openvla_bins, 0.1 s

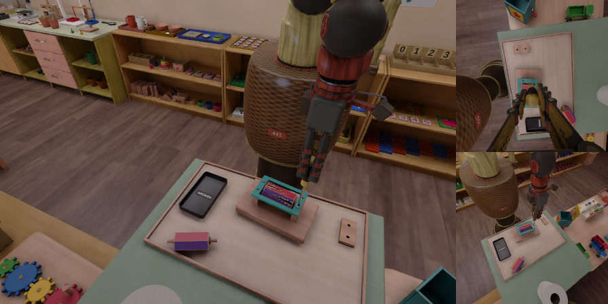R 177 32 541, 0 75 66, -48 58 -66, 24. Camera 1312, 0 -76 -65

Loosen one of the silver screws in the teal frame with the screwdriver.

128 127 129 128 93 98 29
